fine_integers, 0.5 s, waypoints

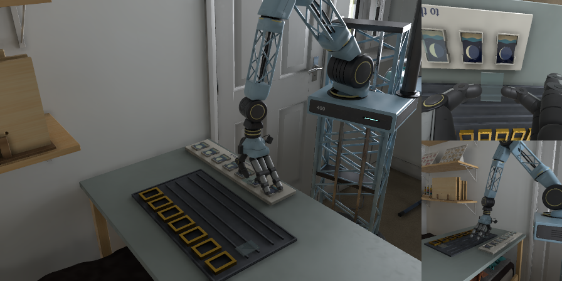R 544 -141 83, 7 5 -100, 25 97 7, 36, tips 0 -31 158, 30 116 164, 0 28 160, -30 116 164. Base. Camera 1634 594 882, -68 -59 -43, -64 77 -3
54444,-14144,8279,3947,30480,932,3578,0,-3100,15777,3034,11617,16431,0,2809,15987,-3034,11615,16374,0,0,0

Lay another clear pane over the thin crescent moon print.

46670,-16961,6236,3918,30364,1265,3114,0,-2905,15702,3034,11948,16144,0,2693,15965,-3034,11674,16329,33,-1,3
